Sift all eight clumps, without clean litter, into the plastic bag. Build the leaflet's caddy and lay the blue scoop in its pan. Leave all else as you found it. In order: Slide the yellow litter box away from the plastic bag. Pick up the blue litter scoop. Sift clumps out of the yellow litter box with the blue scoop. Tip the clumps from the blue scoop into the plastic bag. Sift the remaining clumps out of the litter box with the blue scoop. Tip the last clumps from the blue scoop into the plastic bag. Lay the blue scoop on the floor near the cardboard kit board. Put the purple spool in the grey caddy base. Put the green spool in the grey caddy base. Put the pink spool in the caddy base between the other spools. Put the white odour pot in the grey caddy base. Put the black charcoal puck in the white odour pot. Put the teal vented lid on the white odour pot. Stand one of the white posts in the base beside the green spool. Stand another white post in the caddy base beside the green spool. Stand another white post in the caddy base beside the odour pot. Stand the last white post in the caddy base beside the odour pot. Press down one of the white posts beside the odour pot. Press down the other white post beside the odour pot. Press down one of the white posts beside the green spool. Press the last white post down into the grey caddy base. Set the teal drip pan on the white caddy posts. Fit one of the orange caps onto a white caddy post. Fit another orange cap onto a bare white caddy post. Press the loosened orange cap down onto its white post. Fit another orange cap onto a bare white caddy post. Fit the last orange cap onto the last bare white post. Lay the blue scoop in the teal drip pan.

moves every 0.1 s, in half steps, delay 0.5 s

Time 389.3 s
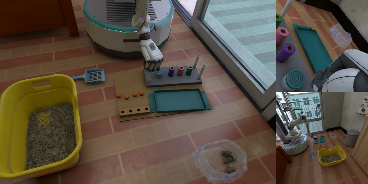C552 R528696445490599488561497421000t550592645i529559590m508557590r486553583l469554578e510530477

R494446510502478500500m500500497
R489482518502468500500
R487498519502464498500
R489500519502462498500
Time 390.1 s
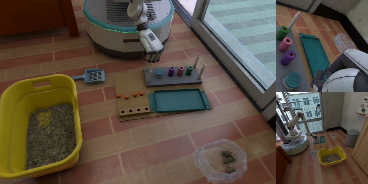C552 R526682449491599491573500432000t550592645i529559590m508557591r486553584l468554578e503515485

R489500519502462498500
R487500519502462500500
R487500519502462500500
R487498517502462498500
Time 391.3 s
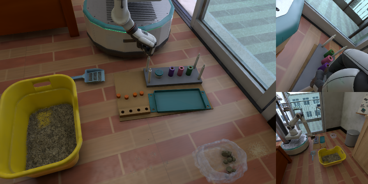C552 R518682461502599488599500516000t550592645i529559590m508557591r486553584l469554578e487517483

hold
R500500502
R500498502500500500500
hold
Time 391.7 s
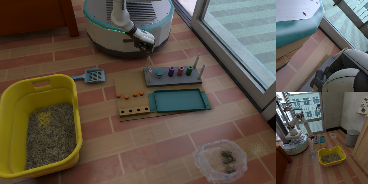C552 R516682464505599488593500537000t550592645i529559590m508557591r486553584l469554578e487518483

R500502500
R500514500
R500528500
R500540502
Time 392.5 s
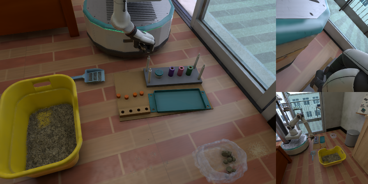C552 R515684465505599489590500543000t550592645i529559590m508557591r486553584l469554578e487520482

R500528502
R498528500
R498528502r499501500
R498526502
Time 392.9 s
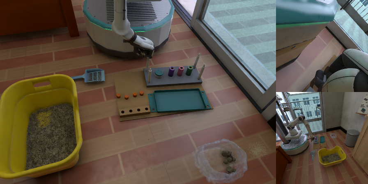C552 R516693465505599489590500543000t550592645i529559590m508557591r486553583l469554578e487529476

hold
Rm500501501
Rr499501501
hold
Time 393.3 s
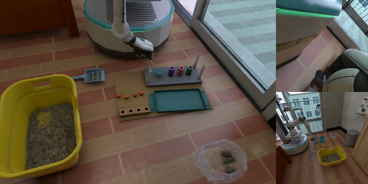C552 R516697465507599489590499543000t550592645i529559590m507557590r486553583l469554578e486532475

R498520502m501500501r499500501
R498522502r499500501
R498522500
Rr499500501
hold
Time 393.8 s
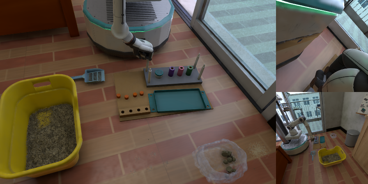C552 R516697465507599488590498543000t550592645i529559590m507558591r486554583l469554578e486533475

hold
R498524502
R498526502r499500501
Rm501499500
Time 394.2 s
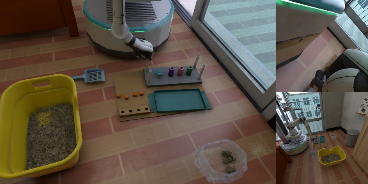C552 R516697465508599488590498543000t550592645i529559590m507558591r486554583l469554578e485533475

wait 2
R500512500
R500496500
R500474500m501500500
R502448500
R512426501500502502500
R530422505500504502500r501500500
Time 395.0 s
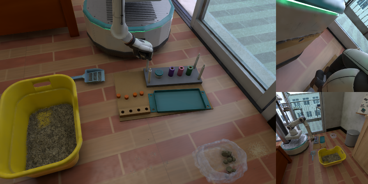C552 R516697465509599488590497543000t550592645i529559590m507557591r486553583l469554578e485533475

R562452511500510500500m499500500r501500499
R591484516502516500500
R607498519502518500500
R609500517500520498500
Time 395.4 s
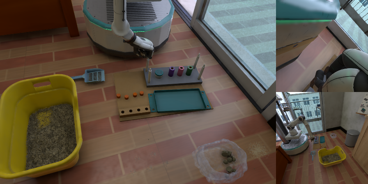C552 R516690465505599489591500542000t550592645i529559590m508557591r485554584l468554578e488523479

R607500517498520496500
R607500517498518496500
R607498517498518498500
R609498517498518496500
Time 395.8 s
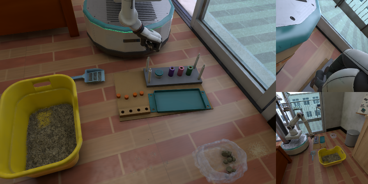C552 R528681467504599489593501536000t550592645i529559590m508557591r486554583l469554578e496517483

R609498517498518496500
R605500517498518496500
R607500517498520496500
R607502515498520496500
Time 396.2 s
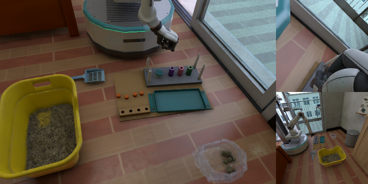C552 R552681471501599489598501522000t550592645i529559590m508557591r486554583l469554578e514516487

R595514515498516498500
R582532512498514498500
R546548506
R516556503
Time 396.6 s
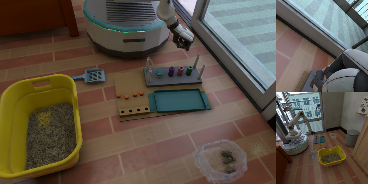C552 R575681474499599489600501508000t550592645i529559590m508557591r486554583l469554578e531516494

R500548500
R496536502
R496530502
R494534504
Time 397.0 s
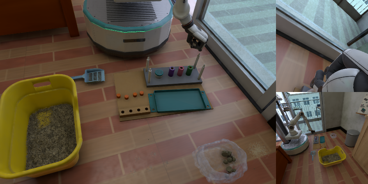C552 R597686478498599489600502495000t550592645i529559590m508557591r486554583l469554578e547523501

R492536504
R492536504m501501501
R490532506r499500501
hold
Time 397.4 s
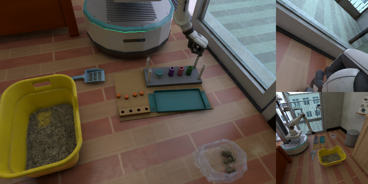C552 R598695478499599488600500495000t550592645i529559590m507557591r486554583l469554578e550530498

R488532505
Rr498500501
R488530505m501500503
R488518505r498500502
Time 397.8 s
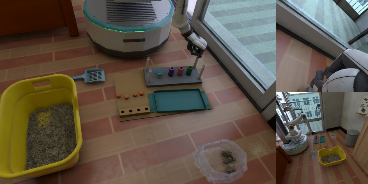C552 R599698478502599486600498495000t550592645i529559590m507557589r487554582l469554578e551533497

R490502504
R494484502r499499501
R498462500
R500432498
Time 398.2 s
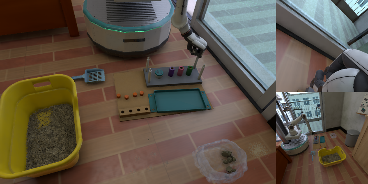C552 R599698478502599485600497496000t550592645i529559590m508558589r486554583l469554578e551533497

R502418492500504500500m500500499r501500499
R510436464500516500500m499500499
R515468435502528502500
R520490417502536502500
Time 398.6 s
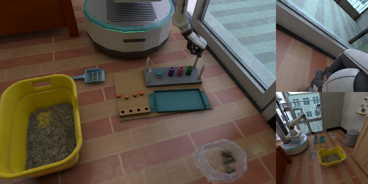C552 R598695478500599487600500495000t550592645i529559590m508558592r485553584l468554578e550531498

R520500417500536500500
R517522431498530500500
R514542449498522500500
R507552472498512500500
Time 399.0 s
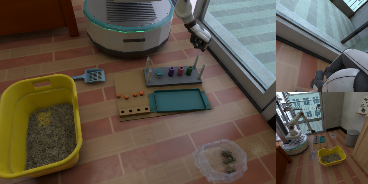C552 R599681471498599488599500484000t550592645i529559590m508558591r486553584l468554578e545519502

R500550492496504500500
R496542502
R496534504
R496530504
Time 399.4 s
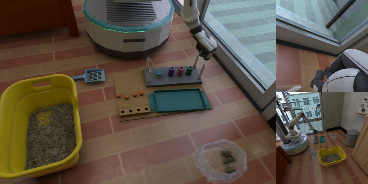C552 R603684457495599490593501464000t550592645i529559590m508558591r486553584l468554578e546523500

R494538508
R489546512
R489546512
R487542513m501499502
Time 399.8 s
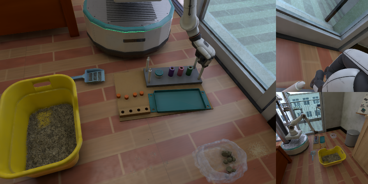C552 R603694455495599489592500461000t550592645i529559590m507557591r486553583l468554578e549532496

R485542513r500501503
Rm501499503r500501504
Rm500500504
R485540513r499500505
